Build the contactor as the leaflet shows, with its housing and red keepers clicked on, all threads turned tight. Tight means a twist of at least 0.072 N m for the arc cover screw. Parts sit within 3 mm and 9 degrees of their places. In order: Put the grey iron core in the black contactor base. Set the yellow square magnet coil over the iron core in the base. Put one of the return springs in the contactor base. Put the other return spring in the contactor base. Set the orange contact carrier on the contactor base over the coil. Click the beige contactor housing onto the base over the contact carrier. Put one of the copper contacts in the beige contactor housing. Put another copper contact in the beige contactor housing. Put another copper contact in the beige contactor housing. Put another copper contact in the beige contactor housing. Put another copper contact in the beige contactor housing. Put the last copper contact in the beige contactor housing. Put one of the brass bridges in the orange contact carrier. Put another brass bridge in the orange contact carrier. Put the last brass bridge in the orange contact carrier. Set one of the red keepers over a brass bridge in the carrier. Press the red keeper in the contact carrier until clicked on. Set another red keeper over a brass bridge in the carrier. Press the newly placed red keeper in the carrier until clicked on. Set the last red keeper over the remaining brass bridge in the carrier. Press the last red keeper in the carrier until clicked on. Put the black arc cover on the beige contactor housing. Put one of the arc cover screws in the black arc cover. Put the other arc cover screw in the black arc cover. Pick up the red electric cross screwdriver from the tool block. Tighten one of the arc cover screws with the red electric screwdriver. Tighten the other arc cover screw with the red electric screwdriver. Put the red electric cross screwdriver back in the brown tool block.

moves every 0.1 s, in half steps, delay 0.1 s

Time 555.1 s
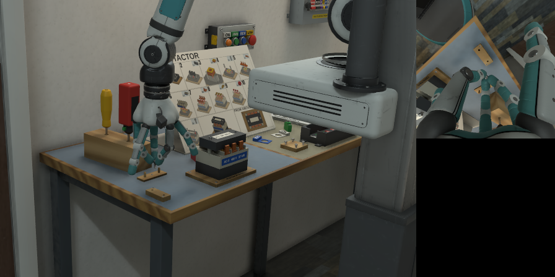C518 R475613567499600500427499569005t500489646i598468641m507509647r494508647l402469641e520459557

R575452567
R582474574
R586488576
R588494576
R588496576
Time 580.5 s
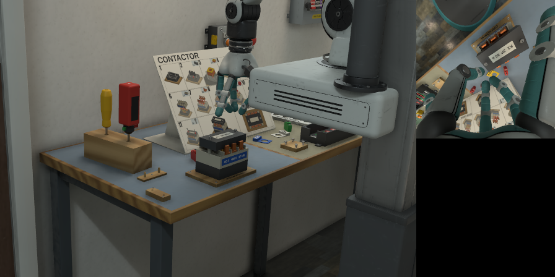C518 R523595612500600500427500569016t500483647i613463629m509513646r491513646l387463629e555444572

hold
hold
hold
Rm501500500
Rt500490504i496501504m507509504r493508504l504501504
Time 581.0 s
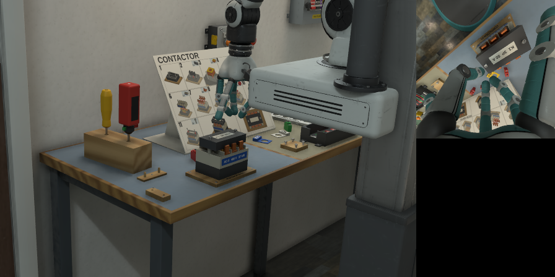C518 R523597612500600500427500569016t500483647i613463629m509513646r491513646l387463629e554445574

Rt500466508i488504510m521528508r479528508l512504510
Rt500443504i479507515m534547504r466547504l521507515
Rt500442495i477507513m535549496r465549496l523508513
Rt500461492i484505508m525534492r475534492
Rl508503503
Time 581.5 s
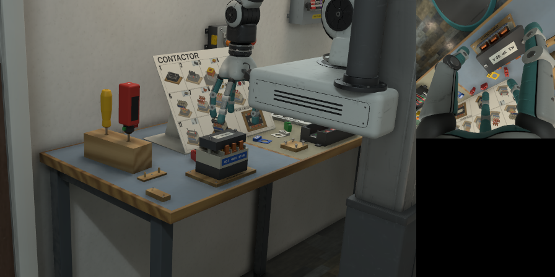C518 R523597612500600500427500569123t500428652i594469643m540556653r460555653l406470643e554445574

Rr495507497
Rl501500501
hold
Rt500506500i496502500m498497499r502497499l505501500
Rt500517504i485505504m490487504r510487504l514505504
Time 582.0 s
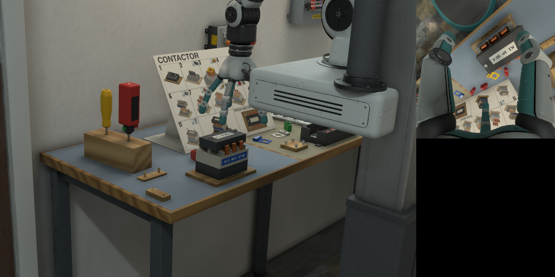C518 R523597612500600500427500569158t500410647i586472646m553573647r447573647l414472646e554445574

Rt500529506i475508506m484479506r516478506l525508506
Rt500527504i475508504m484479504r516478504l525508504
Rt500520501i477507502m486481502r514481502l522507502
Rt500512498i483505499m491486499r509487499l515505499
Rt500510497i487504498m493490498r507490498l512504498
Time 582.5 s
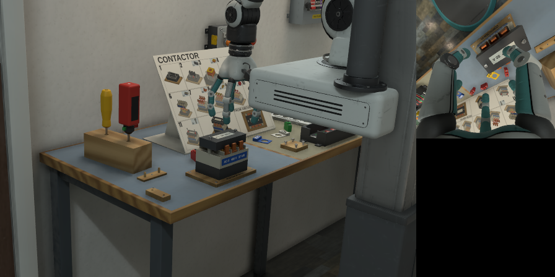C518 R523597612500600500427500569100t500444652i557481652m534548652r465548652l443481652e554445574

Rt500512495i491503497m495492497r505492497l509503497
Ri492503497m495493497r505493497l508503497
Ri494502497m496495497r504495497l507502497
hold
hold
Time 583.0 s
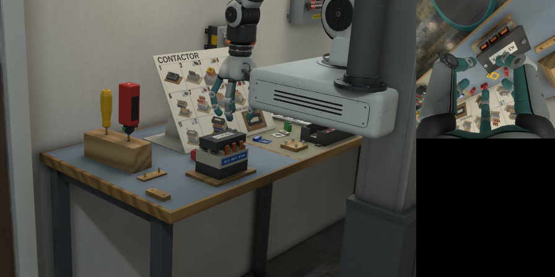C518 R523597612500600500427500569069t500459647i541487648m525534648r475535648l459487648e554445574

hold
R472486499500516500500t500501500i499501500m499499500r501499500l501501500
R440472500500532500500
R414462500500546500500
R400456500500554500500
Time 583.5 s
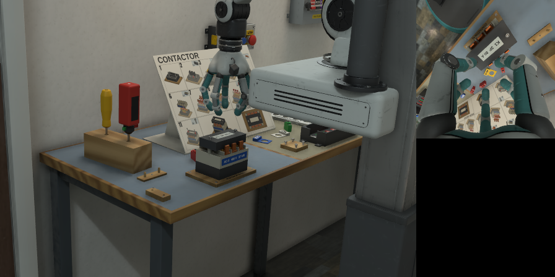C518 R515594612500600500439500579064t500460647i538488647m523532647r476533647l461488647e552445572

R394454500498558500500
R394452500498558502500
R392452500500558502500
R394452500500560502500
R394452500500560502500
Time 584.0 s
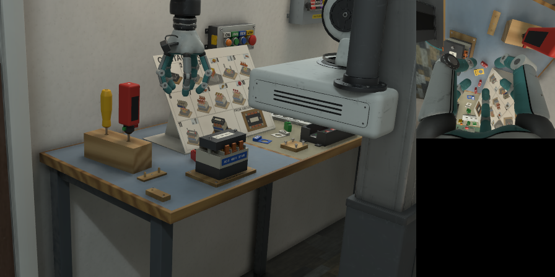C518 R485581612501600500488500599064t500460647i538488647m523532647r477532647l462488647e544447569

R394452500500558502500
R394454500500558502500
R400464502498556502500
R426496501498542502500
R458528500500524500500
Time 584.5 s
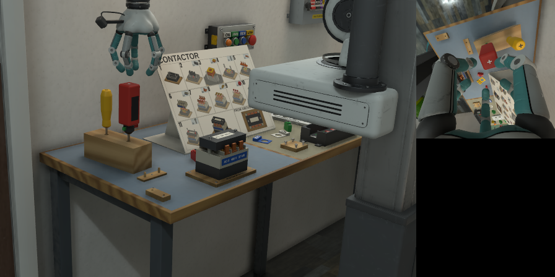C518 R456571612500600500540500592064t500460647i538488647m523532647r477532647l462488647e533453569

R486526499500510500500
R500508500
hold
R504498500500500502500
hold
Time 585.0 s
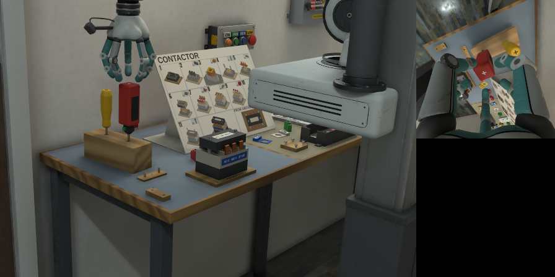C518 R453575612500600500547500588064t500460647i538488647m523532647r477532647l462488647e528457571

hold
hold
R508520501
R510538501
R508544501
R504538500
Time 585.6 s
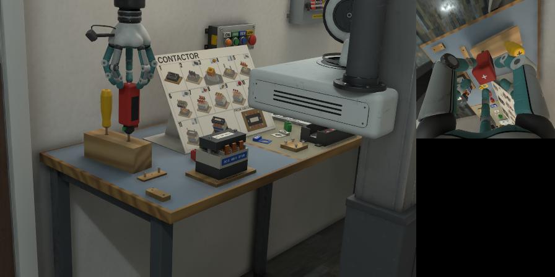C518 R453581612500600500547500588064t500460647i538488647m523532647r477532647l462488647e527458572

R504536500
R504534500
R504536500
R502536500
R502534500
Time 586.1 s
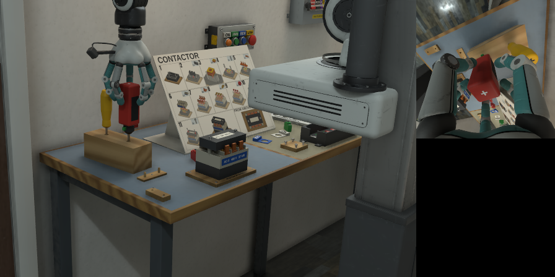C518 R454591612500600500547500588064t500460647i538488647m523532647r477532647l462488647e523462574

R502534500
R502534500
R504532500
R504518500
R504506500
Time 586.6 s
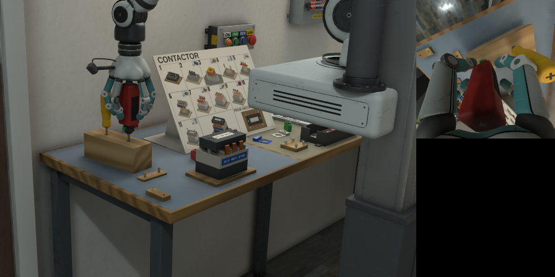C518 R453601612500600500547500588064t500460647i538488647m523532647r477532647l462488647e519467576

hold
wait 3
R502496500
hold
R502496502
hold
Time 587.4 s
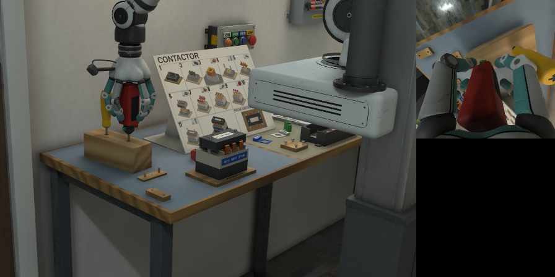C518 R453601612500600500547500588064t500460647i538488647m523532647r477532647l462488647e518468576

hold
R504498500
Rt500504500i496501500m498497500r502497500l504501500
Rt500505500i495501500m497495500r503495500l506501500
Rt500505500i495501500m497495500r503495500l506501500
Rt500505500i495501500m497495500r503495500l506502500
Rt500505500i495502500m497495500r504495500l506502500
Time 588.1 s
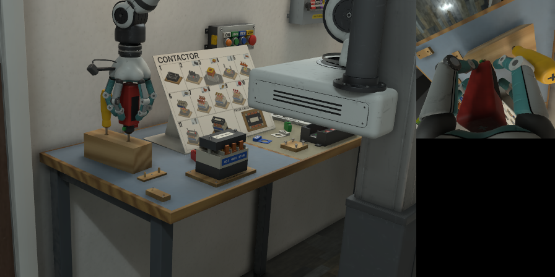C518 R453601612500600500547500588054t500465647i534489647m521528647r479528647l466489647e519468577

Rt500505500i495502500m496496500r504495500l506502500
Rt500500499i495502500m496495500r504495500l506502500
Rt500499500i495502500m499500500r504495500l506502500
Ri500500499m500500499r504495500l501501499
Rt500507498i490503496m493490495r506492496l511504495
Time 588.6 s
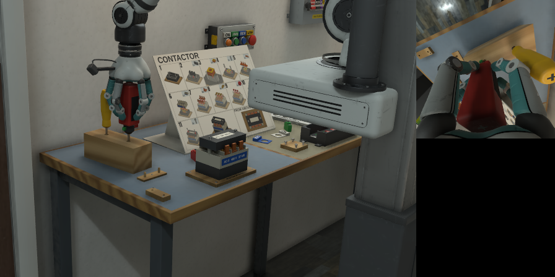C518 R453601612500600500547500588044t500467647i529491647m518525648r484522647l473491648e519468577

Rt500522489i470510482m480473482r518476481l531510481
Rt500534479i455514465m472462465r526464463l544515464
Rt500537475i453515459m470459458r527462458l548516457
Rt500536476i454514461m471460459
Rr525462460
hold
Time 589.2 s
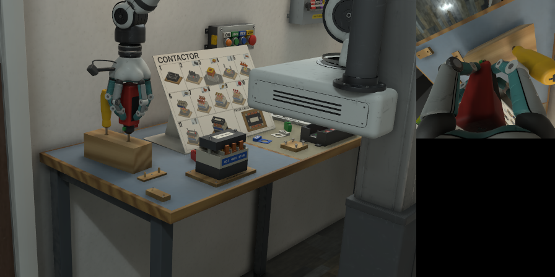C518 R453601612500600500547500588038t500470645i526493646m516523646r487519646l474492646e518468577

Rm471460459l548514457
hold
hold
R504494500
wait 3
R502466500
R502432500i455512461m471460459r524462460
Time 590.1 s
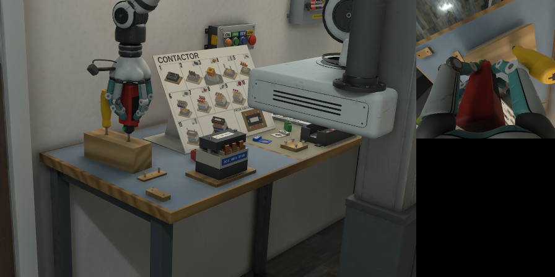C518 R454601612500600500547500588038t500470645i526493646m516523646r487519646l474492646e519467576

R506404499
R514394499500502500500
R550414495500506500500
R588444492500510500500
R609464489500512500500
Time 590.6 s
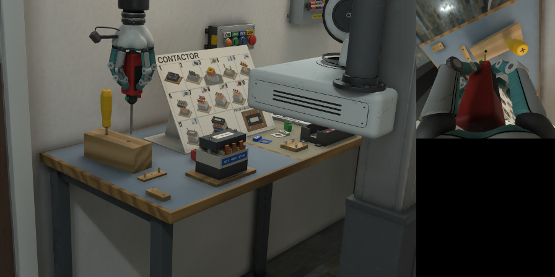C518 R458579612499600500549500587038t500470645i526493646m516523646r487519646l474492646e530456571

R613468489500514498500
R613470487500514498500
R611470487498514500500
R613470487498514500500
R613470489500514498500i455511462r524462461l547516457
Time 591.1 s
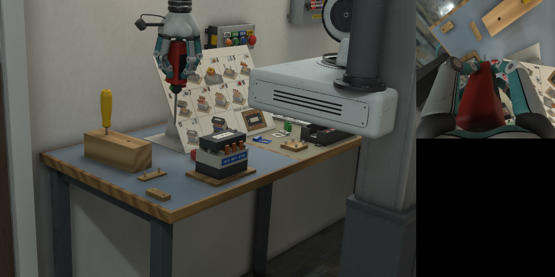C518 R487571608499600500559500581038t500470645i526493646m516523646r487519646l474492646e551443563

R611472489500512498500
R606482490500512498500
R576510493500510498500l548515456
R542534498
R516528500
